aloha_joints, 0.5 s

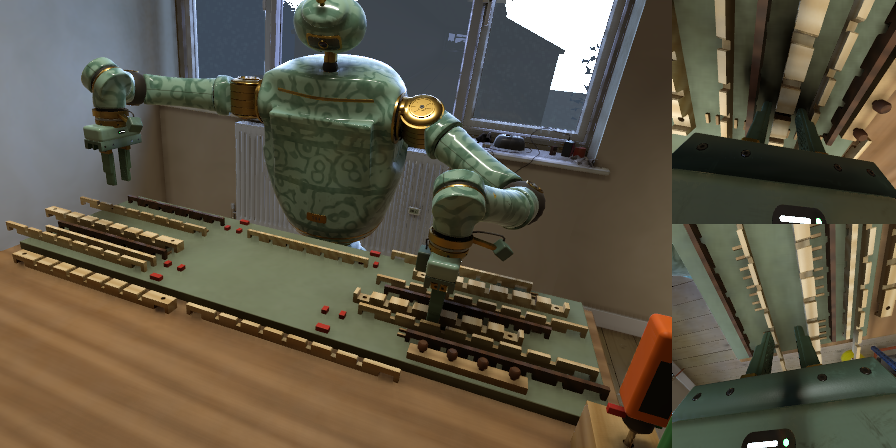R joints 105 71 -79 112 -129 123 -91, 480 -359 904, 0 0 -100, 100 0 0, 30. L joints 64 56 -39 98 119 -134 -11, 532 381 811, 0 -1 -100, 100 1 0, 34. Torso joints 186. Base. Camera 1196 416 1231, -87 -30 -39, -36 93 8
[1.109, 0.982, -0.679, 1.705, 2.080, -2.337, -0.198, 0.31, 1.826, 1.236, -1.379, 1.961, -2.254, 2.145, -1.583, 0.27, 0.186, 0.000, 0.000, 0.000]

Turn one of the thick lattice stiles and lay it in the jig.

[1.145, 0.997, -0.696, 1.720, 2.119, -2.356, -0.169, 0.00, 1.826, 1.237, -1.379, 1.962, -2.254, 2.145, -1.583, 0.27, 0.186, 0.000, 0.000, 0.000]
